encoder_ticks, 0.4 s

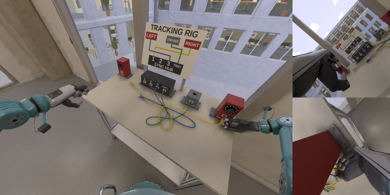R joints 20 37 25 57 74 -100 82, 442 -446 52, 42 91 -5, -4 -4 -100, 9, tips 15 33 124, 24 57 124, 6 58 125. L joints -11 76 5 126 63 -17 3, 467 291 218, 52 -24 -82, -66 50 -56, 16, tips 17 -25 107, 17 -68 108, 6 -43 74. Torso joints 363. Base. Head 0 46. Camera 130 0 570, 70 0 -72, 0 -100 0
2279,2472,2332,2698,2889,907,2987,9,15,33,124,24,57,124,6,58,125,1920,2912,2101,3482,2766,1854,2085,16,17,-25,107,17,-68,108,6,-43,74,363,0,0,2048,2049,2571

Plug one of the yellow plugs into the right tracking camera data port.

2279,2473,2332,2697,2889,907,2986,0,16,48,120,22,51,122,6,51,122,1920,2912,2101,3483,2766,1853,2085,16,17,-25,107,17,-68,107,6,-44,74,363,0,0,2048,2049,2571
